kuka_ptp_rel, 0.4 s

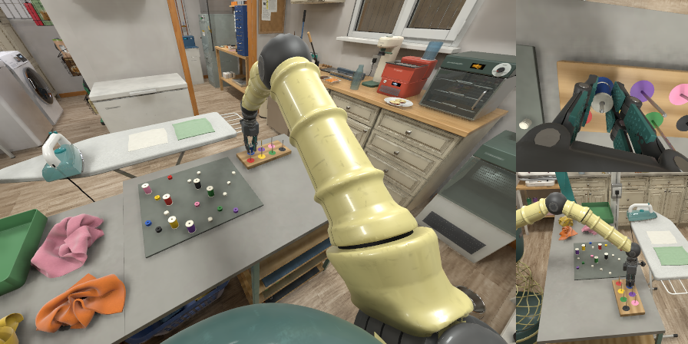R joints 119 3 -6 64 4 -55 -5, 953 -314 65, 0 0 -100, -5 -100 0, 23. Torso joints 568. Base. Camera 130 -32 626, 71 -28 -65, -37 -93 0

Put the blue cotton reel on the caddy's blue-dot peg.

PTP_REL {A1 -0.43, A2 0.04, A3 0.04, A4 -0.16, A5 0.00, A6 0.25, A7 -0.01}
GRIP(1.1)
